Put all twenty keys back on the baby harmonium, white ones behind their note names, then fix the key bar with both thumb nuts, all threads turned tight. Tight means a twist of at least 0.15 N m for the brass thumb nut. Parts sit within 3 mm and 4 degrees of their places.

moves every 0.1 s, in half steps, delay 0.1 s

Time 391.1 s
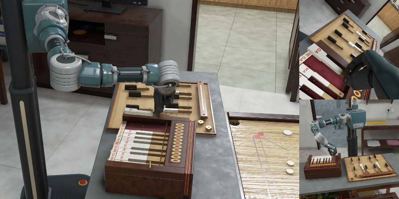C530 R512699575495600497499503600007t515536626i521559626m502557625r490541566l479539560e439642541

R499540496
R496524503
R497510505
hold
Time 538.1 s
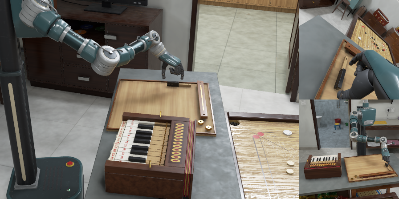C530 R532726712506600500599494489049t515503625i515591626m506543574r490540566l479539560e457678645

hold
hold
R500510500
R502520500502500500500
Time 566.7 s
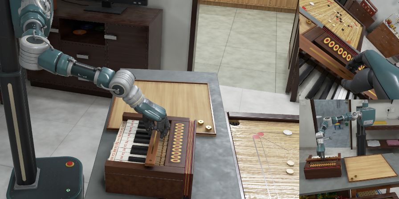C530 R510704556505600501600495494025t516531626i521571627m503570628r490541566l479539560e405641578

R496512503
R499512504
R499508504
R496504503
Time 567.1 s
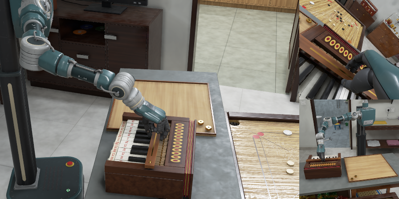C530 R510707556505600501600495494025t516531626i521571627m503570628r490541566l479539560e406642578

R496502503502500500500
hold
hold
Rt498502499i500495499m501492498
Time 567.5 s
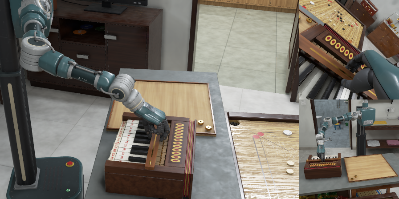C530 R510708556505600502600495493026t516529626i521571627m503569628r490541566l479539560e406643578

Rt499501500i500498500m500497500
Rt500500499i500501500m500501500
Rt500501500i500502500m500502500
Rt501500500i500503500m500503500
Rt500499500i499503500m500503500
Rt500494499i500504499m500504499
Rt499489499i501506499m501507498
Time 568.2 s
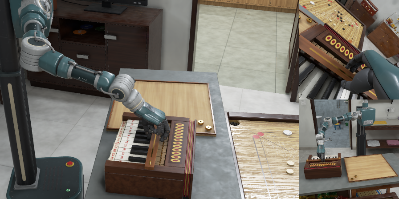C530 R510708556505600502600495494032t516526626i521575627m503573628r490541566l479539560e406643578

Ri502504499m502505498
Ri502501499m503502498
hold
Rt500500499i501498499m501499499
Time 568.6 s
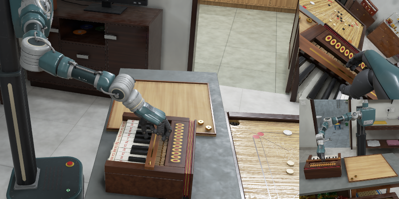C530 R510708556505600502600495494045t515517624i523576625m506577625r490541566l479539560e406643578

hold
R496496503m500499500
R496492503
R499480504
R499466504
R498460502
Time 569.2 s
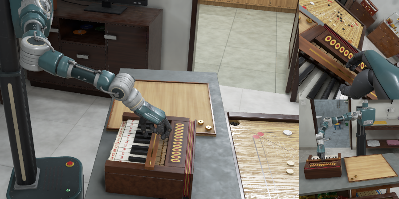C530 R510705556505600502600495493044t515517624i524576625m506576626r490541566l479539560e405641578

R496464503
R496476503
hold
hold
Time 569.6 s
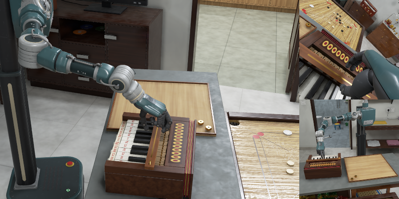C530 R510700556505600502600495494044t515517624i524576625m506576626r490541566l479539560e404640577

R498500502
hold
Rt499497501i499505501m500496498
Rt499488502i497514502m499482487
Rt499478501i495523500m499470468
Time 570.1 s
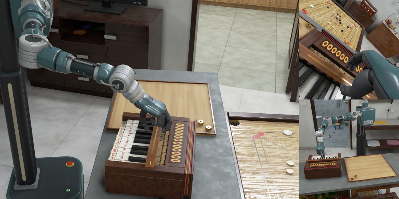C530 R510700556505600502600495494046t515516624i523579626m506574624r490541566l479539560e405640577

Rt500477499i494522498m500474458
Rt501482497i494515497m501486467
Ri496507498m501497481
Rm501499492
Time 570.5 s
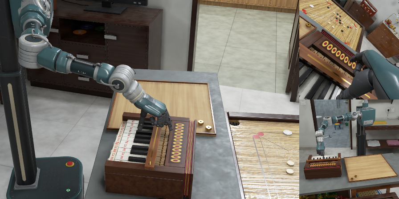C530 R510700556505600502600495494069t515490624i516604624m506544580r490541566l479539560e405640577

Rm500500496
R501496508t500506501i500498501m500500498
R517492530t500511501i500492501
R536490555t500514501i500489501
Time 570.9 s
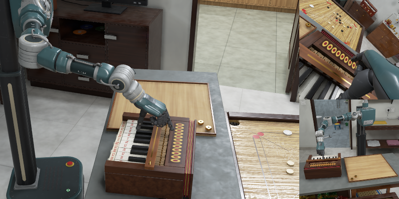C530 R511700557505600502600495493068t515491624i515604624m506544575r490541566l479539560e405641578

R551490575498500502500t500513500i500488500
R557494586t500512500i500487500e554536519
R560496589498498502500t500513500i500486500e559534525
R560498589t500514500i500486500e560532529
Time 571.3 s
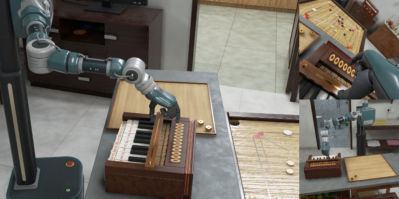C530 R522698573504600501600496494043t515508624i515587625m506544574r490541566l479539560e415647581

R560500589t500513500i500487500e566534533
R560500589500500502500t500510500i500489500e565532540
R560500589t500501500i500497500r500500499e568524543
R560500589498500502500t500510498i501488498m500500497r500500497l500500498
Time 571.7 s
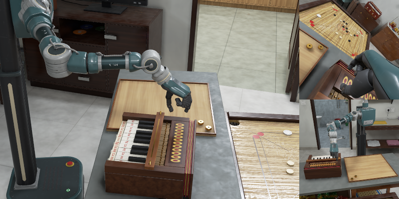C530 R535698592502600501600498495021t515522624i515572625m506544574r490541566l479539560e429653589

R560498589t500501500i500498500m501500500r500499500l500499500
R560500589498498502500t500505499i500495499m501500500r500499500l500500499
R559502587t501513497i501487497m500500498r500500498l500501498
R557510586t500502500i500499500m499500501r500501500l500501500
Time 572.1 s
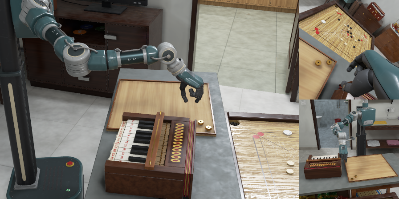C530 R549698610500600500600500496014t515526624i515567624m507543573r490540566l479539559e443656602

R549534577500500500500t499495501i499505501l500500501
R539560562t499491502i499510502r500500502
R523580539
R507588517
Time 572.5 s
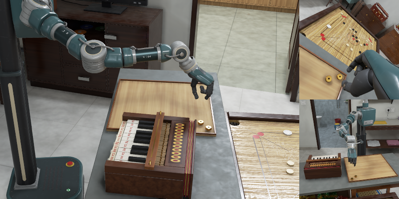C530 R559707625500600500600500496016t515525624i515568625m506543574r490540566l478539559e452661615

R499582504
R494568501500498500500
R494550503
R496536503
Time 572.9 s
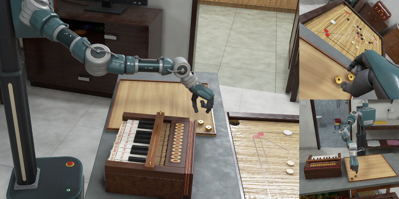C530 R560724626499600500600501496017t515524624i515569625m506543574r490540566l478539559e453666619

R498518502
R496506503
hold
hold
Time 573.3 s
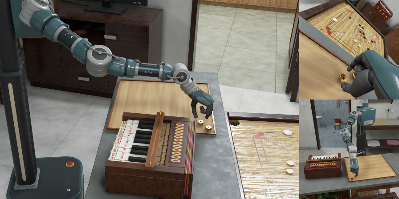C530 R560728626500600500600500497017t515524624i515569625m506543574r490540566l478539559e453667620

R496496501
hold
R496496501
hold
R496496501
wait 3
R494508501
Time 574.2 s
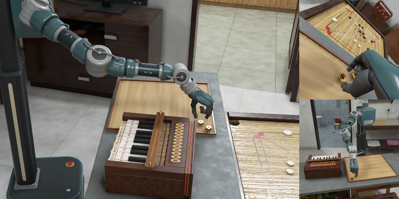C530 R560728626500600500600500496017t515524624i515569625m506543574r490540566l478539559e453667620

R494520501
R494526503498502500500
R496522503
R496514503
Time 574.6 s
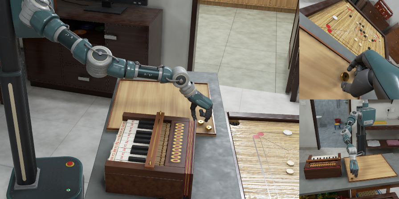C530 R560733625499600499600501496017t515524624i515569625m506543574r490540566l478539559e454669622

hold
R496500503
hold
hold
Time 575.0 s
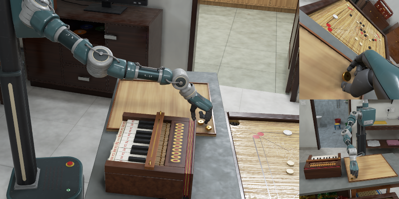C530 R560734626500600500600500496017t515524624i515569625m506543574r490540566l478539559e454669623

hold
Rt500505500i499497500
hold
Rt500505500i500496500
Rt500504500i500496500
Rt500499500i500496500
